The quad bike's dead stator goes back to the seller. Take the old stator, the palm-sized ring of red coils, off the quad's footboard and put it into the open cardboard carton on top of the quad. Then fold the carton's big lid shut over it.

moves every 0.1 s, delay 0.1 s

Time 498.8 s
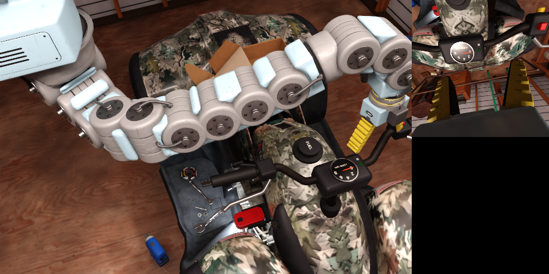C556 R588680371509599487589498546092e527622368

hold
R504496514501501498500
R509491536503502496500
R511489552505502495500
R510490554505503494500
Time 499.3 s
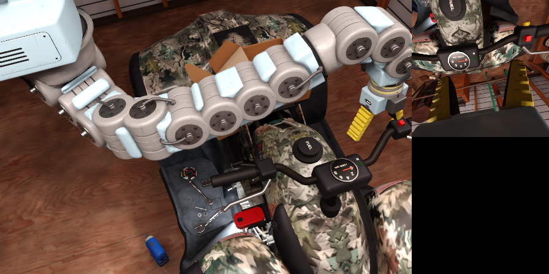C556 R591678382513599490589493544092e527621372

R508494554505503494500
R505497555506503494500
R502501555507503493500
R499505555507503493500
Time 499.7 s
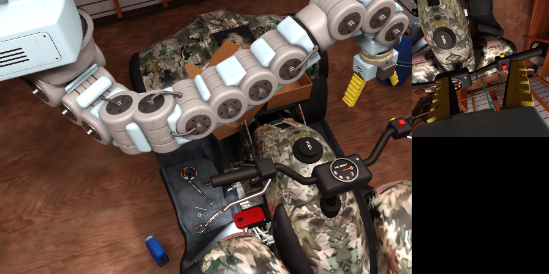C556 R592675406521598497590481539092e528623384

R495510553507504493500
R492514552508504492500
R491514541506503494500e485523519
R494509526504501496500e490524517
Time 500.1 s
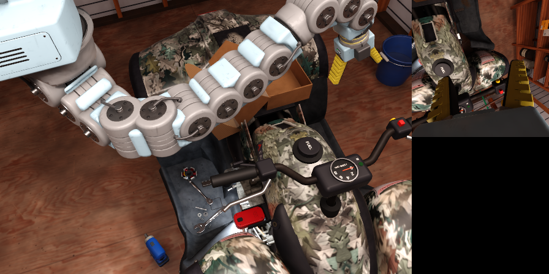C556 R589680429531595506590468531092e522631395

R497505516503500497500e493527519
R497506512503501498500e493529523
R495508513502502499500e493524524
R495508512501502499500e493519524
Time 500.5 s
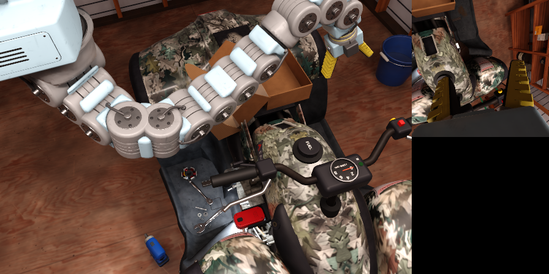C556 R587682436535593510589464528092e518642404

R496506513501501499500e493515522
R495508515502501499500e491517524
R492511520503502498500e485522533
R488515527503503497500e480524540
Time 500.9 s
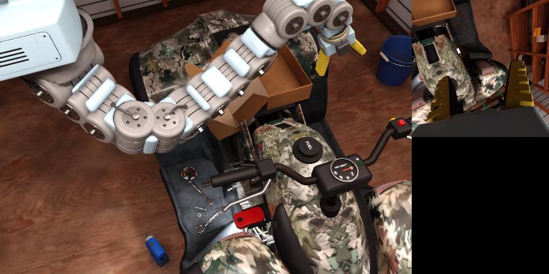C556 R585686443537592513589461524092e514650414

R486518530503503498500e478524541
R483522532504503500500e480525541
R480524535504503501500e477522537
R478526535503503501500
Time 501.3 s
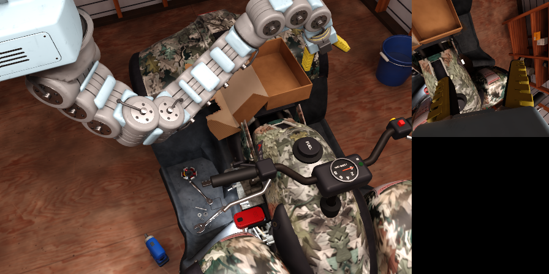C556 R577694456538591517589459518092e505661431

R477525534504504501500e474520531
R475526533504504502500e475522531
R473526532504503502500e475522529
R472527530504503502500e471524526
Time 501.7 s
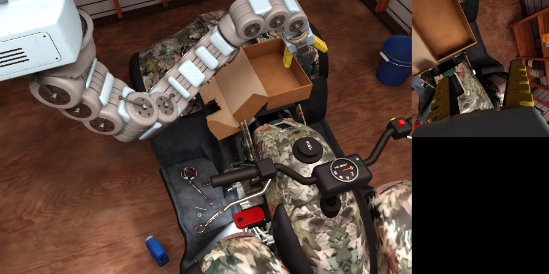C556 R566706471537591521591461511092e493670444

R469528529504504502500e469525525
R467529530504504502500
R465531527504503503500
R462531526504503503500
